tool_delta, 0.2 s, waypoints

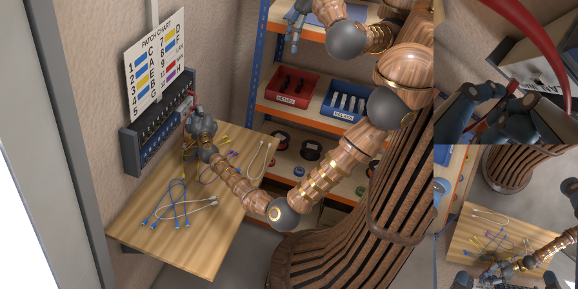R 385 661 1340, 13 97 -20, -71 -5 -70, 195, tips 0 -110 179, 109 0 179, 0 109 179, -109 0 179. L -32 1040 1399, -20 0 98, -98 0 -20, 0, tips 0 -21 146, 12 -2 179, 0 24 105, -10 -1 178. Base. Camera 1254, 3 66 75, 100 -5 0

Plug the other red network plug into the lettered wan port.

R499500500t500500500i500500500m500500500r500500500 L500506502500500500500t500495494i484502491m500501506r515501491 B500500500
